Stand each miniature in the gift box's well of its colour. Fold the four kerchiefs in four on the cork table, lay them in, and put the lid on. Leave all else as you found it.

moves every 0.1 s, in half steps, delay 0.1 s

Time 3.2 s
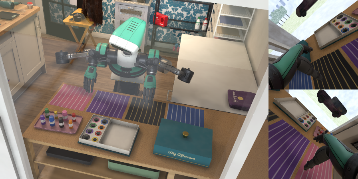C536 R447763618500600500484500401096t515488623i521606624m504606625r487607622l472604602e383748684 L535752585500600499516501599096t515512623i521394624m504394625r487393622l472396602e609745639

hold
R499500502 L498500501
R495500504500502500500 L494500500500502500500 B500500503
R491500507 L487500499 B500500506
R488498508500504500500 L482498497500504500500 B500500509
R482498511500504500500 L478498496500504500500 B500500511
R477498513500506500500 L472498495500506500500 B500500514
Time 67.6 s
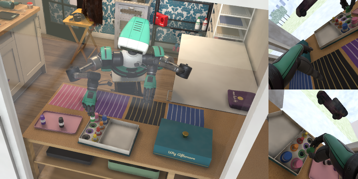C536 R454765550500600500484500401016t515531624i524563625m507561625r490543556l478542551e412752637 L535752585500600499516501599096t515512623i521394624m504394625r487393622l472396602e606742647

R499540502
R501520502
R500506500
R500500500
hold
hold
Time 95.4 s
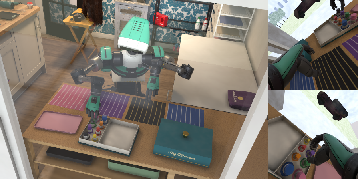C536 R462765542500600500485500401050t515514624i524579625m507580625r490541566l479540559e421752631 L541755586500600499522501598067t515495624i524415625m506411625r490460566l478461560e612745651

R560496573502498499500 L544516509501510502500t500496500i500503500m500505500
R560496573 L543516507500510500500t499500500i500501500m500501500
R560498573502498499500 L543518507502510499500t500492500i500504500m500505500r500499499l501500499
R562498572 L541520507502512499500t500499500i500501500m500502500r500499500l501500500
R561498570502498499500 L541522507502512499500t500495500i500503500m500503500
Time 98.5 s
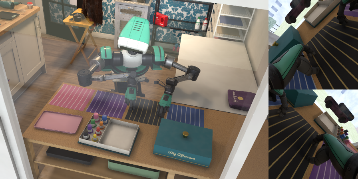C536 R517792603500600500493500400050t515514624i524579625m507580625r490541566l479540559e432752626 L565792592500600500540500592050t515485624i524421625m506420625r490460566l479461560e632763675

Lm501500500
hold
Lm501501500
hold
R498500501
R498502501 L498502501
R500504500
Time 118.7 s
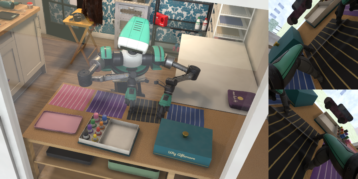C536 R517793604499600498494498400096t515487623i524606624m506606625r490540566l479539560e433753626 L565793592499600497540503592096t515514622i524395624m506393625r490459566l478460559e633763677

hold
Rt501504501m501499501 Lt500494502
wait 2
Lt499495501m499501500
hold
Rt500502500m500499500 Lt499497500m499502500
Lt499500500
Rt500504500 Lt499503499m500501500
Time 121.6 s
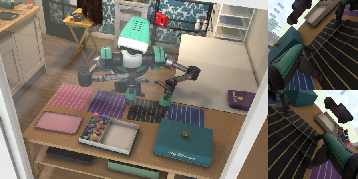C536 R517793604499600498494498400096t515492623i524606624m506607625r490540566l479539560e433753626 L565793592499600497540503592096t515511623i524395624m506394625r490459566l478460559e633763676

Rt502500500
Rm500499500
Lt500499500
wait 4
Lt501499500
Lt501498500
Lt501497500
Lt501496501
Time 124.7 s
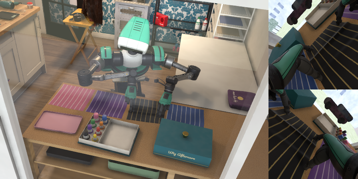C536 R517790604499600498494498400096t515488623i524606624m506606625r490540566l479539560e433752625 L565789592499600497540503592096t515512623i524395624m506394625r490459566l478460559e633762676

Rt500506501i500491501m500494500 L501500502t500495501i500508501m500506500
R500500500500498500500t500512501i500486501m500488500 L502500501500498500500t500489501i500511501m500512500
Rt500514501i500488500m500488500 L503500503t500489501i500509500m500512500
R500498500500498500500i500489500m500488500 L501500504500498500500t500488500i500505498m500512500
R500498500499498498500i500488500m500488500 L501500504500498500500t500488500i500507499m500512500
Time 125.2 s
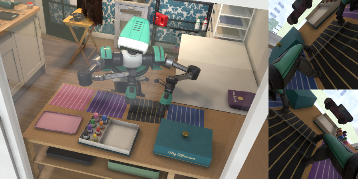C536 R517790603499600498495498400076t515501626i524591625m506594625r490540566l479539560e433752626 L566789592499600497539503592079t515501624i524407626m506406625r490459566l478460559e633762676

Rt500503498i500488500m500488500 Lt500488500i500510500m500512500
R500500500500498500500t500509500i500488500m500488500 L501500502500498500500t500488500i500512500m500512500
R502500499t500512500i500489500m500488500 L501500504498498501500t500489500i500511500m500512500
R502500499500498500500t500512500i500495500m500489500 L501500504498498501500t500490500i500512500m500510500
R502500499500498500500t500511500i500497500m500495500 L501498504500498500500t500492500i500505500m500505500
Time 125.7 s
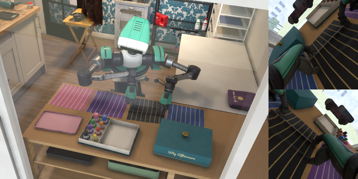C536 R517790603500600498496498400045t515513624i524572626m506575625r490540566l479539560e432752626 L566789593499600497538503593043t515483624i524423626m506425625r490459566l478460559e633762677

R500498500500498500500t499500500i500498500 L501498504500498500500t500498500i500505500m500503500
R500498500500498500500t500506499i499494499m500495499r500501499l500500499 L501498504500498500500t500501500i500502500m500501500
R500498500500498500500t500502500i500499500m500499500r499500500l500500499 L503500503500498500500t501496499i500505499m500504499
R500500500500498500500t500505500i500501500l500501500 L503500503500498500500t500498500i500501500m500501500
R500500500500498500500t500507499i500498500m500497499l500500499 L503500503500498500500t500495499i500503499m500502499
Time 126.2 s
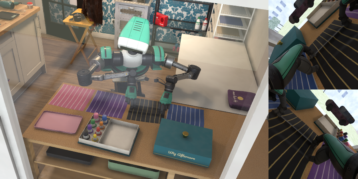C536 R517789603500600498498498400032t515521624i523568625m506569625r490540565l479539559e432752626 L566789594499600497536503593031t515477624i524431625m506431625r490459566l478460559e634762678

Rt500502500i500501500m500501500r500500501l500500501 L501500502500498500500t500501500i500499500m500498500
R502498499498498501500m500501500 L501500502500498500500t500501500
L501500504500498500500
R502498499500496500500
L501498504498498501500
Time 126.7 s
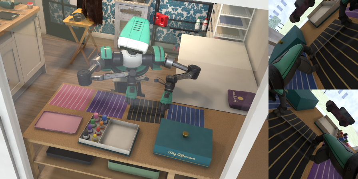C536 R517789603499600497500497400031t515524624i523570625m506570625r490540566l478539560e432752626 L567789594499600497534503594031t515476624i524430625m506430625r490459566l478460559e634762678

R500500500500498500500
L501498504500498500500
R500504500500498500500 L501502502
R500508500 L501508502500498500500
R500514500 L500512500
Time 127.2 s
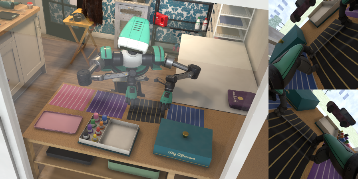C536 R518790603499600497502497400031t515524624i523570625m506570625r490540566l478539560e432752626 L567790595499600496533504594031t515476624i524430625m506429625r490459566l478460559e635762679

R501514502e500500500 L501512502
R501512502 L500510500
R500508500 L500510500
R500508500 L500508500
R500506500 L501506502
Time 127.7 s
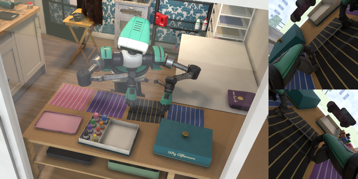C536 R518793603500600497502497400031t515524624i524570625m506570625r490540566l478539560e431753626 L567792595499600496533504594032t515477624i524430625m506429625r490459566l478460559e635763679

hold
R500506500t500499500 L500506500
Lt500501501
hold
Rt500499501 Lt500502501
Rt500501501i500497500m500497500 Lt500498500i500502500m500502500
Rt500503500i500495500m500495500 Lt500496500i500504500m500504500
Rt500505500
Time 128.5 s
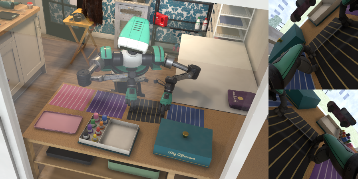C536 R518793603500600498502498400030t515524624i523569625m506569625r490540566l478539560e431753626 L567792595499600496533504594030t515476624i524430625m506430625r490459566l478460559e635763679

Rt500505500i500495500m500495500 Lt500495500i500504500m500504500
Ri500495500m500495500 Lt500495500i500504500m500504500
Rt500506500i500495500m500495500 Lt500494499i500504500m500504500
Rt500507500i500495500m500495500 Lt500493499i500504500m500504500
Rt500507499i500495500m500495500 Li500504500m500504500
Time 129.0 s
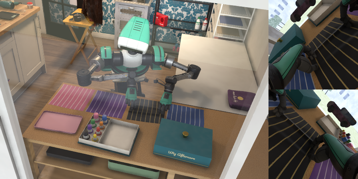C536 R518793603500600498502498400020t515526625i524561625m506561625r490540566l478539560e431753626 L567792595499600496533504594022t515474625i524437625m506436625r490459566l478460559e635763680

Rt501502499i500495500m500495500 Li500504500m500504500
Ri500495500m500495500 Lt501493499i500504500m500504500
Ri500494500m500495500 Lt501492499i500504500m500504500
Ri500494500m500495500 Li500504500m500504500
Ri500494499m500495500 Lt501491499i500505500m500504500
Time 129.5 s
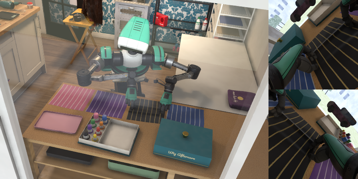C536 R518793603500600498502498400012t515526625i524554626m506554625r490540566l478539560e431753626 L567792595499600496533504594015t514473625i524443625m506443625r490459566l478460559e635763680

Ri500495499m500495500 Lt500491499i500505500m500504500
Rt501507499i499498499m500499499r500500499l500500499 Lt500490499i500505500m500504500
Rt501512498i499497499m499498498r500500497l501500497 Lt500489499i500505499m500505500
Rt501514497i499497499m499497498 Lt501488499i500505499m500505500
Rr500500497l501501497 Lt501487498m500505500
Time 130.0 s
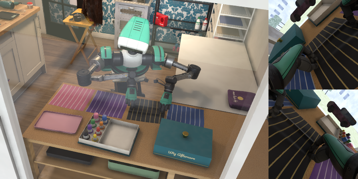C536 R518793603500600498502498400003t515528625i522545624m506548624r490540565l478539559e431753626 L567792596499600496533504594007t514472626i524450625m506449625r490459566l478460559e635763680

Rr500500497l501500497 Lt501485498
Rt501507499m500499500r500500497l501500498 Lt500485498
Rr500500497l500500498 Lt500487498
Ri500498499m500499500r500501497l500500498 Lt500487498
Rt501507498m500498499l500500498 Lt501488497i499502500m500502499
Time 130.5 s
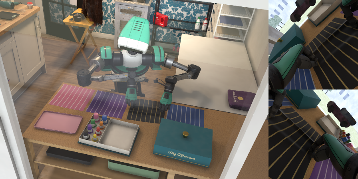C536 R518793603500600497502497400000t515535624i523545624m505545624r490540561l479540555e431753626 L567792595499600496533504594000t514464626i524453625m506454625r490459566l478460559e635763680

Rr500501498l500501498 Lt502484495i498504499m500504498r500500497l501500498
Ri499498499r500501498 Lt502482495
Rl500501499 Lr500500497l501500497
Rr500501499l500501499 Lr500500497
Rr500501499l500501499 Lt501484495r500500497l500500498
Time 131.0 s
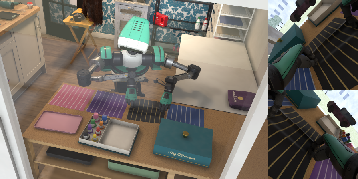C536 R518793603500600497502497400000t515536624i523545624m506545623r490541557l478541552e431753626 L567792595499600496533504594000t515462626i523454624m507454625r490460563l479460557e635763680

Lr500500497l500500498
Rr499501499 Lr500500497l500500498
Rr499501499 Ll500499498
Lr500499498l500499498
Ll500499498
Lr499499498
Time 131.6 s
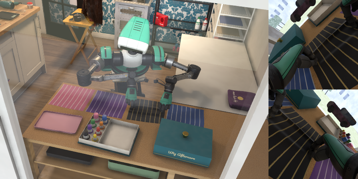C536 R518793603500600497502497400000t515536624i523545624m506545623r490543556l478542551e431753626 L567792595499600496533504594000t515461626i523454624m507453626r490459558l479459553e635763680

Lr499499499l500499499
Ll500499499
Lr500498499
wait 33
Rt501507498
hold
hold
hold
hold
hold
hold
hold
hold
hold
hold
hold
hold
hold
hold
hold
hold
hold
hold
hold
hold
hold
R501504502494500502500 L501508502494500500500
R502502508488500501500t501505499i500501501m500501501r500500501l500500501 L500508506490500501500t501488496i500501499m499501498r500501501l500501501
R503502510484500502500t500499500i501509502m501510502r500499504l501499504 L500506508486500502500t501499498i501491502m500492500r500501502
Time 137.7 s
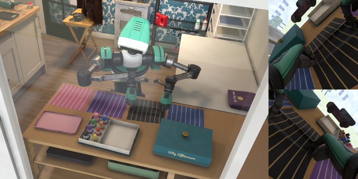C536 R518793604499600495502495400000t515537623i523545624m506545624r490543556l478542551e431753626 L567792596499600493533506594000t515461626i523453624m507453626r490457556l478458551e635763680

R502500508484500502500t500493501i501516502m501516502r500498508l501498507 L500506508488500503500t500510499i501486502m500485500r500503506l501502505
R502500506t500490501i501517502r500499505l500498504 L500506506492500502500t501512499i500484501m500485500r500502506l501502507
R502502506496500501500t500489501i500513500m500512500l500500502 L500504506496500501500t501514500m500489500
R502502506t500490502r500500502l500500502 L500504506t501514500i499494499r500500502l500500504
R502502508t501490502i499502499 L500504506t501513501r500500502
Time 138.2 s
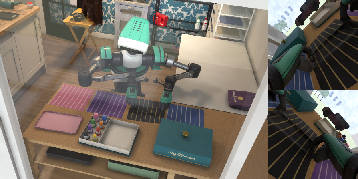C536 R518793605498599486502486401016t515533623i524564626m506563625r490541562l478540557e433752625 L567792597498599486532514594015t515466623i524436626m507436625r490460563l479461558e637763685

R502502508t501490502m500501500r500500502 L500504508t501512501i500499500r500500502
R503504510t501490502r500500502 L501504510r500500502
R501504510t501490502 L501504510t500510502r500500502
R501504510t501490502r500499501l501499501 L501504510
R501504510 L501504510t500508503
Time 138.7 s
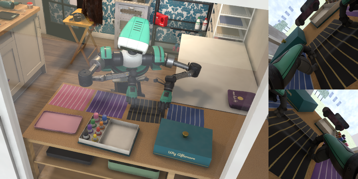C536 R518792606498599486502486401020t515530624i524565625m506565625r490541566l478540559e434752625 L567792598498599486532514594022t515472623i524435625m507435625r490460566l478461560e637762686

R503504510t501490501 L501504510
R502506508
R502506506t501490501 L502506506
Rt501490502 Lt500509502
R501504504
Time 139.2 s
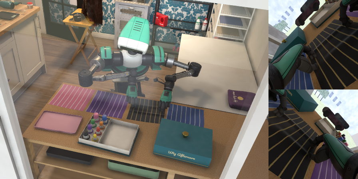C536 R519792607498599486502486401021t515529623i524565625m506565625r490540566l479539560e434753625 L568792600498599486532514594021t515471624i524435625m507435625r490460566l478461560e638762688

hold
R501500502 L501502502
R501490502 L501492502
R500482492 L498484492502500499500
R499482473504500499500t500496501e493486504 L493482473504500499500e488496466
R496486455508500498500t499506499 L488488458508500498500t500496499
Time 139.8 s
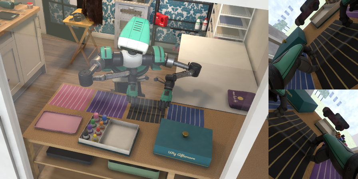C536 R519790607498599487502487401031t516520626i524565625m506565625r490540566l479539560e434752625 L567790599498599487532513594030t515479626i524435625m507435625r490460566l478461560e638762687

R494492448508500498500t499508499 L488494449508500500500t500493499
R494496456508500500500t499507499 L490498457508500500500t500493499
R495498468t500504499 L495500468
R500498484502500499500 L498500484502500499500
hold
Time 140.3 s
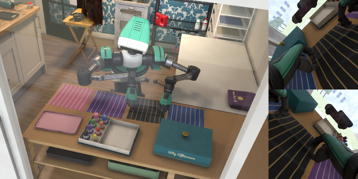C536 R518789596498600493502493400022t515528624i524565625m506565625r490540566l479539560e432751626 L565789589499600493532507594023t515473625i524435625m507435625r490460566l478461560e632763675

R500498500 L498498501
hold
hold
R500500500 L500500500t499508499i497505500m497506500
Lt497521500i498505500m498508499
Lt496524500i498506499m498508498
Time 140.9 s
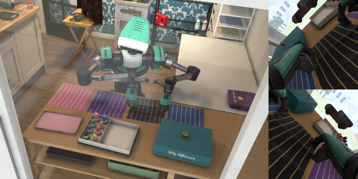C536 R518788596499600493502493400022t515528624i524565625m506565625r490540566l479539560e431751626 L565789588499600493532507594023t515474625i523436626m506436625r490460566l478461560e632763674

Lt497516500i499508498m500509497
Lt498511500i499508499m500508498
Lt498508500i500507499
Lt499508499i500505498m500502499
Lt499505499
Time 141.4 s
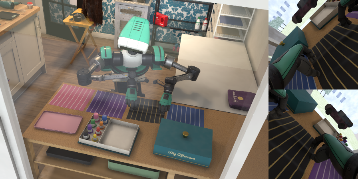C536 R518789596499600493502493400022t515528624i524565625m506565625r490540566l479539560e431751626 L565789588499600493532507594037t511501625i521447624m504449622r490460566l478461560e632763674

hold
hold
Rt497483500i498495500m498493499
Rt496475501
Ri499495500m498492499
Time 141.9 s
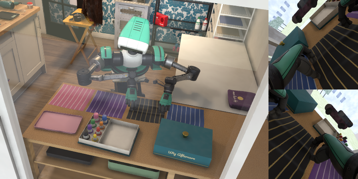C536 R518789596499600493502493400027t514520625i522563625m505562625r490540566l479539560e432751626 L565789588499600493532507594040t510506624i521450622m504450622r490460566l478461560e632763674

Rt498487500i499493499m500492498
Rt498490500i499493499m500492498
Rt498491499i499492498
Ri500494498m500497499
Rt500497499
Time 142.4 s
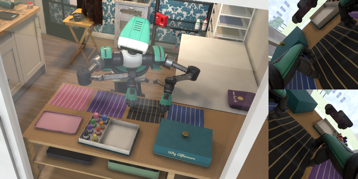C536 R518789596499600493502493400040t510497625i521552624m504551622r490540566l479539560e432751626 L565789588499600493532507594040t510506624i521450622m504450622r490460566l478461560e632763674

hold
hold
R504506505504500499500 L499504504504500499500
R507510510506500498500 L498510509506500498500
R507516509508500498500 L498514507508500498500
R502518501506500500500 L499514502506500498500
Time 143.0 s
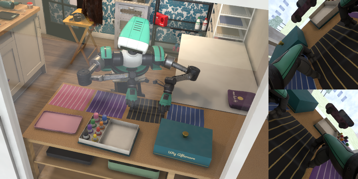C536 R518790597499600495502495400040t510495624i521550623m504550622r490540566l479539560e432752626 L565790589499600495532505594040t510506624i521450622m504450622r490460566l478461560e632763674

R499516498 L500512500504500499500
R498512501502500499500 L502510499
R499506502 L502508499
R500504500 L500504500
R500502500
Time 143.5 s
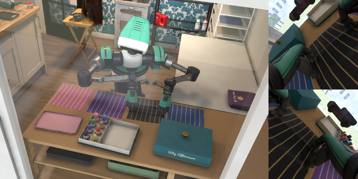C536 R519793597500600498502498400040t510495624i521550623m504550622r490540566l479539560e432753626 L565793590500600498532502595041t510506624i521450622m504450622r490460566l478461560e631764673

L500502500
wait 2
Rt502512500
Rt503514501
R500502500t503515501
Rt502514500
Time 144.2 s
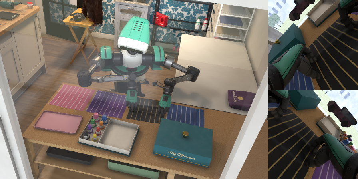C536 R519793598500600499502499400034t511501624i521550623m504550622r490540566l479539560e432753626 L565793590500600499532501595040t509506624i521450622m504450622r490460566l478461560e631764673

Rt502512500
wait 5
Lt501499500
Lt503487500
Lt503485501
Lt503484500
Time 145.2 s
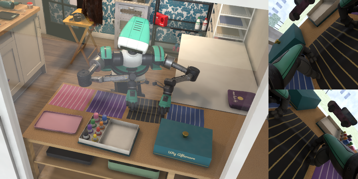C536 R519793598500600499502499400028t511507624i521550623m504550622r490540566l479539560e432753626 L565793590500600499532501595039t510504624i521450622m504450622r490460566l478461560e631764673

Lt503487500
hold
Lt502491500
Lt503487500
Lt503486501
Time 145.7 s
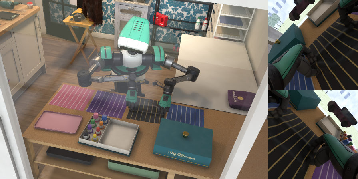C536 R519793598500600499502499400027t511508624i521550623m504550622r490540566l479539560e432753626 L565793590500600499532501595027t512492624i521450622m504450622r490460566l478461560e631764673

Lt503489501
Lt503490501
Lt503491501
Lt503494501
Lt503497501
Lt503501500
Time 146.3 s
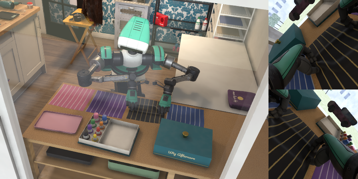C536 R519793598500600499502499400027t511508624i521550623m504550622r490540566l479539560e432753626 L565792590500600499532501595022t513487626i521450622m504450622r490460566l478461560e631763673

Rt503518500 Lt503504499
Lt502504498
Rt503518500 Lt501500499
Rt503515500 Lt501497499
Lt500497500
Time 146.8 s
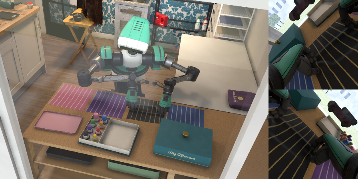C536 R519793598500600499502499400018t513517625i521550623m504550622r490540566l479539560e432753626 L565793590500600499533501595024t513489624i521450622m504450622r490460566l478461560e631764673

Rt502511499 Lt501497500
Lt502497501
Lt503495501
Lt503493501
Lt504493501
Lt504495501
Lt504497501
